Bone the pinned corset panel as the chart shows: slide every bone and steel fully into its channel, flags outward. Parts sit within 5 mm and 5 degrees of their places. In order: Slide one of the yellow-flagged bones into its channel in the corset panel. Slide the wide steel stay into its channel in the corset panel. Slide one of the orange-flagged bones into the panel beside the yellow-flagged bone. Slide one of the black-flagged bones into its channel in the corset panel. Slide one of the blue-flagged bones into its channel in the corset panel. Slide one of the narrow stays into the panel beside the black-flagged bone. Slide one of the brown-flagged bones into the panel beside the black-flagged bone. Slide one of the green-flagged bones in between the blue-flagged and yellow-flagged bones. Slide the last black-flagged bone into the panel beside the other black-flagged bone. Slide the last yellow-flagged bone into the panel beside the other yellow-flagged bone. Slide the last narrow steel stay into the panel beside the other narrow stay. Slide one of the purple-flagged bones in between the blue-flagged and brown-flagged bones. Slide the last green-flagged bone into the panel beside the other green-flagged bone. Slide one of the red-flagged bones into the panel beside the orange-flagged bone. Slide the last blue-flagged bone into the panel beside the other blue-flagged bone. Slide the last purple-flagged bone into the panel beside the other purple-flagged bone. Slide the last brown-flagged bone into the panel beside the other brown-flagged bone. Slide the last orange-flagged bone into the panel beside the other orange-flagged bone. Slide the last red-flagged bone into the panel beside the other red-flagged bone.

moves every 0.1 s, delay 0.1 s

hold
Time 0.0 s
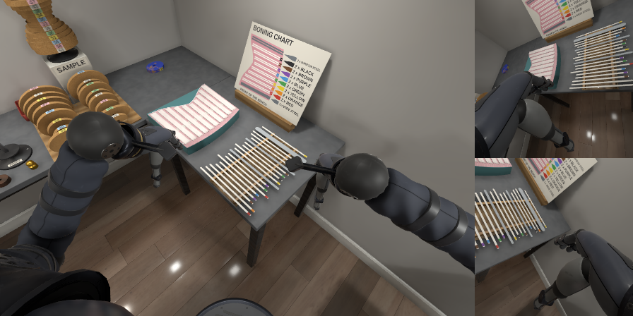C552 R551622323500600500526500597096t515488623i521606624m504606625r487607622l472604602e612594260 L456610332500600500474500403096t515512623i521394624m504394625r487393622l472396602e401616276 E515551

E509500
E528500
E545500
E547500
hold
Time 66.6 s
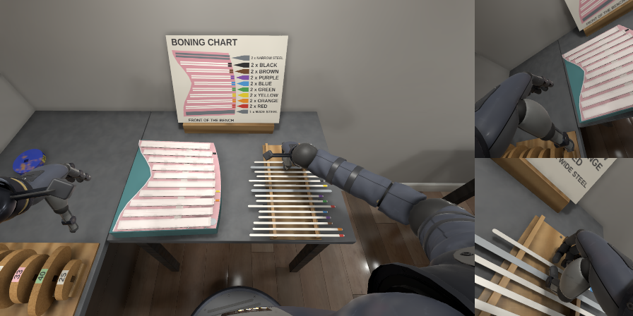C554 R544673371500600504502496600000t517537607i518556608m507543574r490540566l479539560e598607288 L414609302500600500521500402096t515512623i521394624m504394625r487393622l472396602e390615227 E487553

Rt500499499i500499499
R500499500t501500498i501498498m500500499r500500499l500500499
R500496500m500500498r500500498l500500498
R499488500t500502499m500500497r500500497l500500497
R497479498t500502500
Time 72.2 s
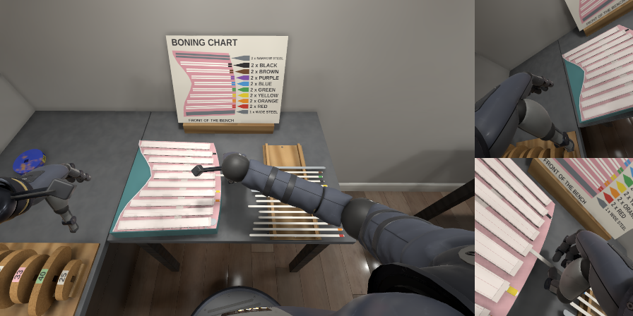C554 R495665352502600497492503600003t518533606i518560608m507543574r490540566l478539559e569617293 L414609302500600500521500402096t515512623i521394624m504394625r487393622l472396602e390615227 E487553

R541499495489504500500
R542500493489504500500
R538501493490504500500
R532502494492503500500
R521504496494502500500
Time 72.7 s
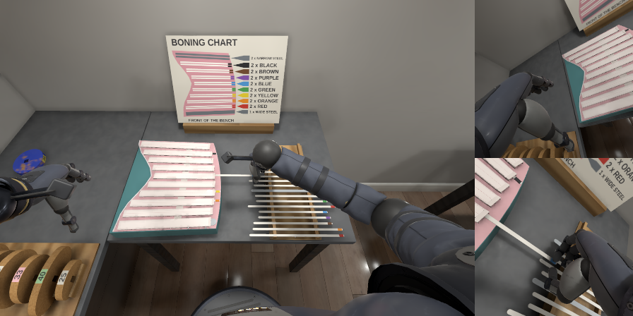C554 R516664349500597478500522597003t518533606i518560608m507543574r490540566l478539559e584613291 L414609302500600500521500402096t515512623i521394624m504394625r487393622l472396602e390615227 E487553

R508507499
R496506500
R488503500
R478500500e483503508
R466499500e473504511
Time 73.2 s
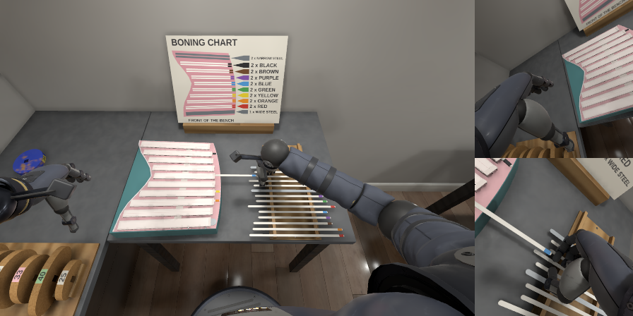C554 R519666347500596472502528596003t518533606i518560608m507543574r490540566l478539559e585613290 L414609302500600500521500402096t515512623i521394624m504394625r487393622l472396602e390615227 E487553

R458499501e466506512
R455499501
R457498501
R461498500
R470498500
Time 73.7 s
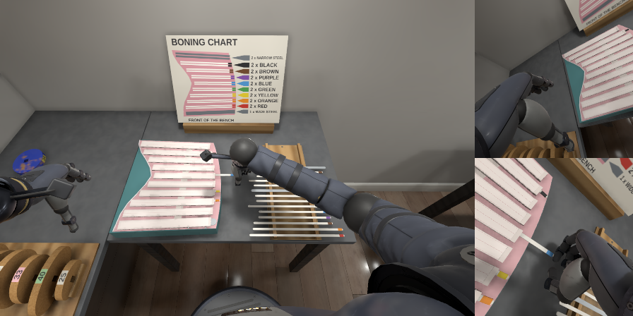C554 R496666348500596472502528596003t518533606i518560608m507543574r490540566l478539559e564616296 L414609302500600500521500402096t515512623i521394624m504394625r487393622l472396602e390615227 E487553

R479498501
R487497502
R492498501
R495499500
R496500500
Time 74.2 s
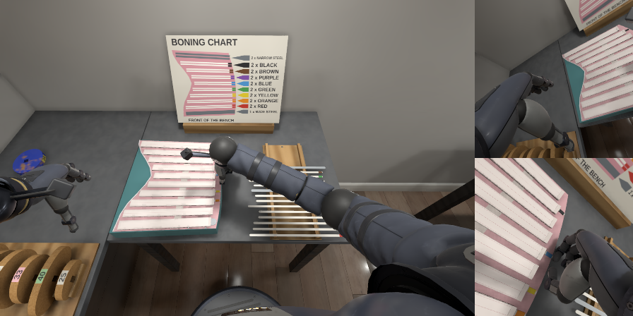C554 R486665348500596472502528596003t518533606i518560608m507543574r490540566l479539559e557616298 L414609302500600500521500402096t515512623i521394624m504394625r487393622l472396602e390615227 E487553

hold
R497501499
hold
hold
R504497500501500500500
R513494501503500500500i500501500
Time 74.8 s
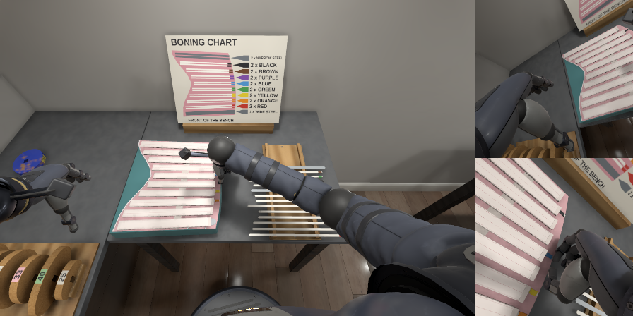C554 R486664349500596473502527596003t518533606i518560608m507543574r490540566l479539559e556616298 L414609302500600500521500402096t515512623i521394624m504394625r487393622l472396602e390615227 E487553

R531495506503500500500
R544498509503500500500e539495496
R551501512503500500500e543493495
R552503514503499500500e542493493
R551504514503499500500e540492491
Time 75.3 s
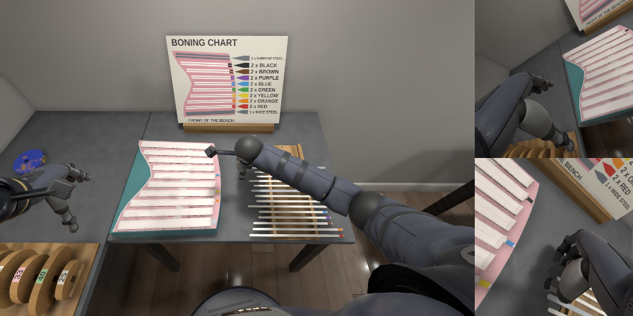C554 R506663353500598479502521598003t518533606i518561608m507543574r490540566l479539559e572614296 L414609302500600500521500402096t515512623i521394624m504394625r487393622l472396602e390615227 E487553

R550504514503500500500e538490490
R551505514503500500500e536488489
R552505514503500500500
R550508514503500500500
R546510513503500500500
